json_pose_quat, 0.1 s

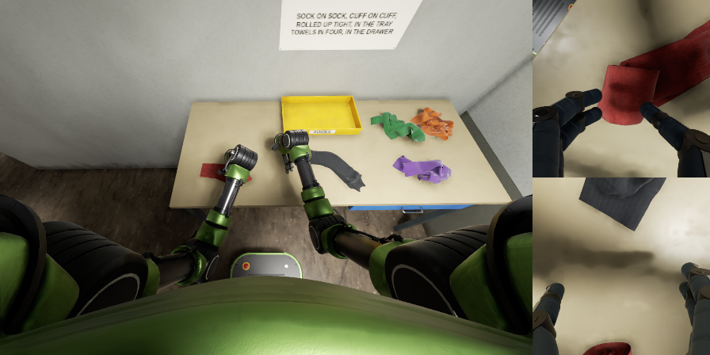R 604 -72 877, 0 0 -100, -86 -51 0, 126, tips 0 -75 145, 12 74 147, -12 74 147. L 511 129 900, 3 3 -100, 75 66 4, 42, tips 0 30 146, 12 -30 147, -12 -29 146. Base. Head 0 63. Camera 97 0 1674, 45 0 -89, 0 -100 0
{"right": {"position": [0.604, -0.072, 0.877], "rotation": [0.001, -0.870, 0.493, 0.000], "gripper": 0.126, "thumb": [0.000, -0.075, 0.145], "index": [0.012, 0.074, 0.147], "middle": [-0.012, 0.074, 0.147]}, "left": {"position": [0.511, 0.129, 0.900], "rotation": [0.008, 0.414, 0.910, 0.020], "gripper": 0.042, "thumb": [0.000, 0.030, 0.146], "index": [0.012, -0.030, 0.147], "middle": [-0.012, -0.029, 0.146]}, "base": [0.000, 0.000, 0.000], "head": [0.000, 1.100]}

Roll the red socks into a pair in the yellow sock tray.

{"right": {"position": [0.604, -0.073, 0.877], "thumb": [0.000, -0.075, 0.146], "middle": [-0.012, 0.074, 0.146]}, "left": {"position": [0.513, 0.127, 0.900], "gripper": 0.051, "thumb": [0.000, 0.038, 0.146], "index": [0.012, -0.038, 0.147], "middle": [-0.012, -0.037, 0.146]}, "head": [0.001, 1.099]}
